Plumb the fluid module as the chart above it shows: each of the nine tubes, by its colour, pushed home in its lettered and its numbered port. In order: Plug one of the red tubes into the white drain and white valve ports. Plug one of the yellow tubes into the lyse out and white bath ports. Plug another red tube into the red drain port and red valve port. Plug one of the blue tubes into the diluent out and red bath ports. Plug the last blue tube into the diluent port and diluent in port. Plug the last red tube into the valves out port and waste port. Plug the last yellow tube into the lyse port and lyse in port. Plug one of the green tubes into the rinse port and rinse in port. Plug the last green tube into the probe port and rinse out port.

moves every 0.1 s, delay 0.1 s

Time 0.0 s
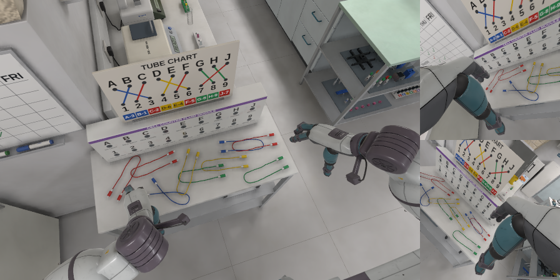C564 R580678326500600501445499583119t521486652i530630654m506630655e677685254 L452695287500600500556500417119t521514652i530370654m506370654e381674194

hold
B499501495
B495503481
B490505462
B486508446
B483510436
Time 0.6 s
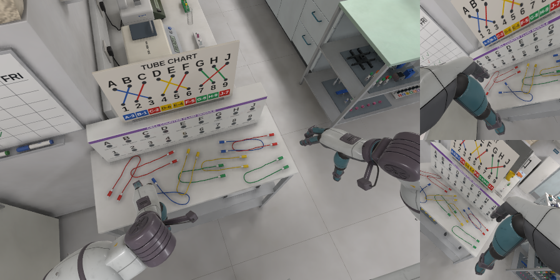C564 R594679318500600500452500588119t521486652i530630654m506630655e685685238 L463696291500600500548500412119t521514652i530370654m506370654e385674204

B483510432
B484509435
B486508445
B490506461
B495503479
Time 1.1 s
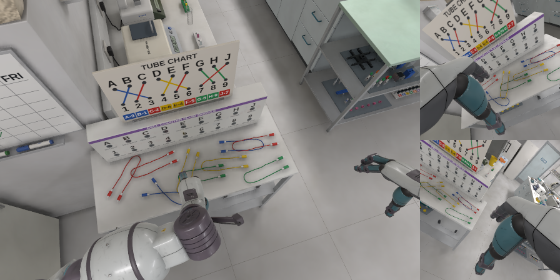C564 R625678294500600501471499596119t521486652i530630654m506630655e697685198 L491695294500600500529500404119t521514652i530370654m506370654e396673226

hold
hold
hold
hold
hold
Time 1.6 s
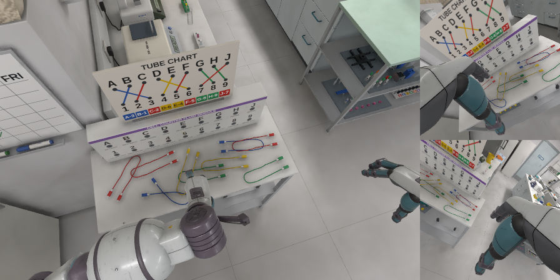C564 R626679294500600500472500596119t521486652i530630654m506630655e698685196 L492695295500600500528500404119t521514652i530370654m506370654e397674228

hold
hold
hold
hold
Li498500500m500512500
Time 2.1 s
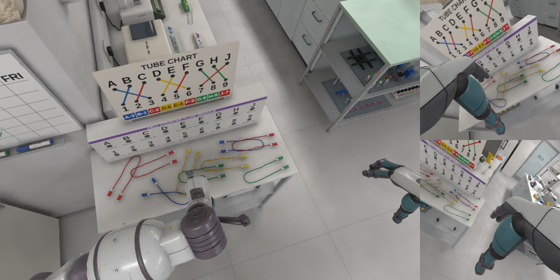C564 R626678294500600501472499596119t521486652i530630654m506630655e698685196 L493695295500600500528500404119t521514652i530370654m506370654e397674228

Li495500500m500542491
Li493500499m501567464
Li494500499m502558446
Lm501531455
Lm501509474
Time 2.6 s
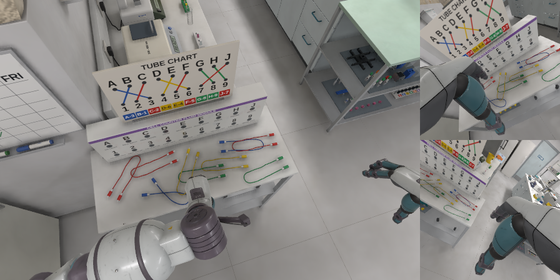C564 R626678293500600501472499596119t521486652i530630654m506630655e698685196 L493695295500600500528500404086t522514652i522371653m507444604e397674228

Lm501501489
Lm501500495
hold
Ri498500500m500488500
Ri495500500m500458491
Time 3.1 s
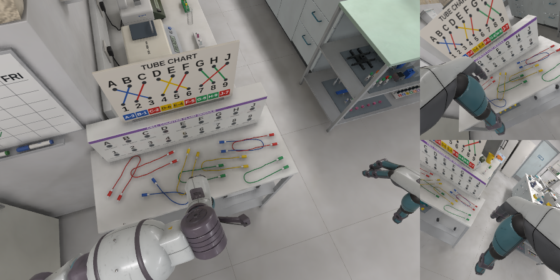C564 R626678293500600501472499596119t521486652i529630654m506627655e698685196 L493695295500600500528500404085t522514652i522371653m509445593e397674228

Ri493500499m501433464
Ri494500499m503442446
Rm501469455
Rm500493476
Rm501498489
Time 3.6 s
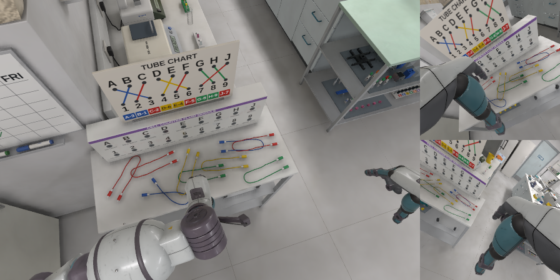C564 R626678293500600501472499596086t521486652i522629653m508555601e698685196 L493695295500600500528500404085t522514652i522371653m509445593e397674228

hold
hold
R501500498t500503501i500490502 L501500499503506505500t500497501i500510502
R501500496t500506501i500487502 L501500499506513509500t500494501i500513502
R501500495t500509501i500486501 L501502500508519513500t500491501i500514501
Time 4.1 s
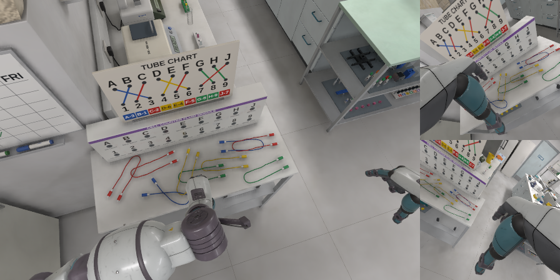C564 R626678293500600501472499596078t522489653i522621654m509554593e698686195 L493695295494600505520506402078t522511653i522379654m509445593e397674227

R501499495t500510500i500488500 L497505502508520514500t500490500i500512500
R501500496t500510500i500489500 L492510506509521515500t500490500i500511500e487510490
R501500498t500510500i500489500 L486515511509521514500t500490500i500511500e482516486
R500500499t500510500i500490500 L481519515509521514500t500489500i500510500e478523484
Rt500511500i500489500 L477522518509521514500t500489500i500510500e475530482
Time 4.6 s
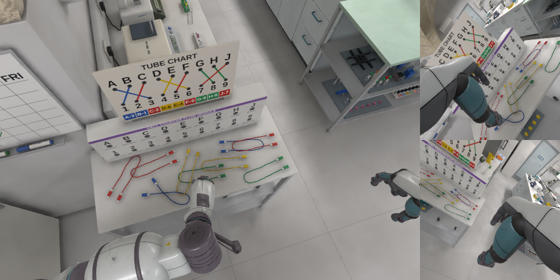C564 R627678291500600501472499596053t522505653i522602654m509554593e698687194 L487700300474593525480521404053t522495653i522398654m509445593e390680222

Rt500511500i500489500 L475523520509521514500t500489500i500511500e475532480
Rt499512500i500489500 L475524519509521514500t499489500i500511500e475531476
Rt500511500i501489500 L475523519509521514500t500489500i501511500
Rt500510500i501489500 L475524519509521514500t500490500i501511500
Rt500510500i501490500 L474524519509521514500t500490500i501511500
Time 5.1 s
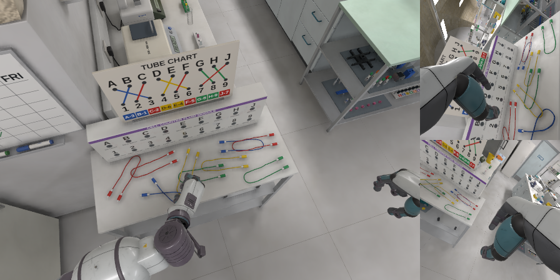C564 R627678291500600501472499596029t521521653i522587655m509554593e698687194 L476710310465580548445524420030t521480653i522413654m509445593e380692214

Rt500510500i500496500 L474524520509521514500t500490500i500504500
Rt500510500i500496500 L474524520509521514500t500490500i500504500e483526471
Rt500510500 L474524520509521514500t500490500e485520470
Rt500501499i500496499m500500499 L473523519510521514500t500499499i500504499m500500499
Rt500499500i500499500m499500500 L474523519509520514500t500501500i500501500m499500500
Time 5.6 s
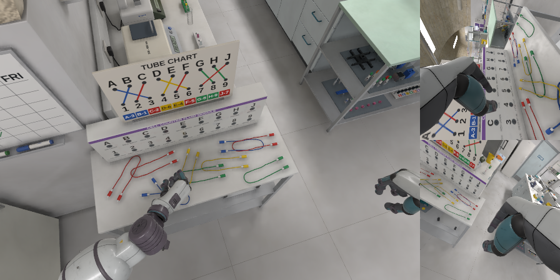C564 R627678291500600501472499596011t521535653i523578655m509554593e698687194 L463722321469562572415516450011t521465653i523422655m509445593e371706200

Rt500501500 L478519516507517512500t500499500
Rt500501500i500501500 L484515513505513509500t500497501
Rt501505499i501496499m500500498 L491507507504508505500t500499500
Rt500502500i500500501m501500500 Lt500496499i500504499m501500499
Rt500501500i500501500 Lt500498500i500500501m501500500
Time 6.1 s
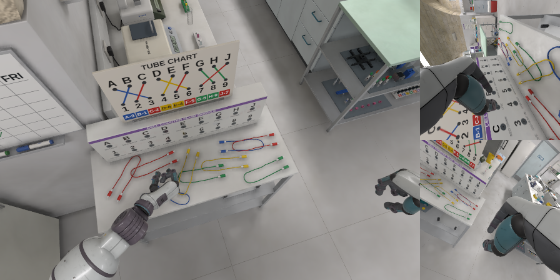C564 R627678291500600501472499596008t522537653i524576654m508554592e698687194 L454729328478549584404505472009t522464653i524423655m508445593e367711191

Rt500504499i500497499m500500499 Lt500496500i500502500
Rt500501500i500501500m500500501 Lt500494499i500504499m500500497
R498501501500500501500t500501500i500499500m499500500 Lt499500500i500499500m499500500
R495503501499500504500t500503499i500496499m500500498 Lt500502500
R490505502498500508500t500507499i501492498m500499496e502506503 Lm500500502
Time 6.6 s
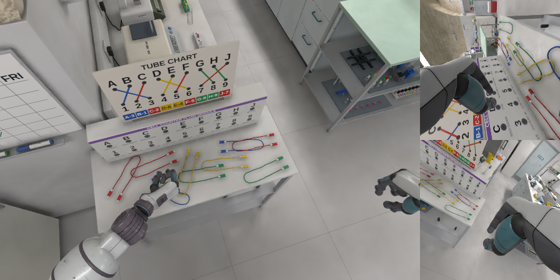C564 R626679291498600500473499596005t522539652i524575654m508554592e698687195 L454728328478549584404505472005t521460653i524424655m508445592e367711191

R484507504496500512500m501500496e502507505
R477508505495500516500t500497502i499506502m500500503e503511508
R471509505493500521500m500500503e504517512
R465508505491501525500m500500503e504519513
R461506505488502529500t500498500m500501501e504523516
